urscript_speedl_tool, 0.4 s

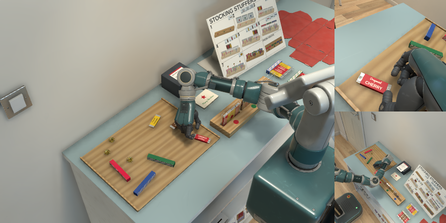R 90 1118 938, 31 94 -14, -41 0 -91, 17, tips 17 24 107, 17 69 107, 7 44 74, -10 40 66, -21 39 59. Base. Camera 1149, -1 73 69, 100 2 0

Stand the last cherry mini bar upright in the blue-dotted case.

speedl(in_tool([-0.007, -0.004, 0.018, 0.00, 0.00, 0.00]), a=5)
rq_move(210)
set_thumb([0.000, 0.000, 0.000])
set_index([0.000, 0.000, 0.000])
set_middle([0.000, 0.000, 0.000])
set_ring([0.000, 0.000, 0.000])
set_little([0.000, 0.000, 0.000])
set_base([0.000, 0.000, 0.000])
